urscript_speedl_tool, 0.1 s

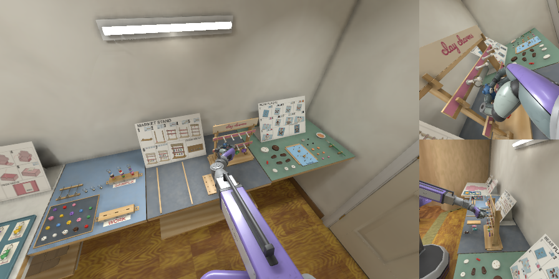R 91 696 718, -28 24 93, 96 4 28, 1, tips 17 31 104, 19 62 105, 7 33 77, -8 30 69, -17 31 61. Base. Camera 877, 0 67 74, 100 0 0

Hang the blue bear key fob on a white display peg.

speedl(in_tool([-0.005, 0.001, 0.007, 0.00, 0.00, 0.00]), a=5)
rq_move(254)
set_thumb([0.000, 0.000, 0.000])
set_index([0.000, 0.000, 0.000])
set_middle([0.000, 0.000, 0.000])
set_ring([0.000, 0.000, 0.000])
set_little([0.000, 0.000, 0.000])
set_base([0.000, 0.000, 0.00])
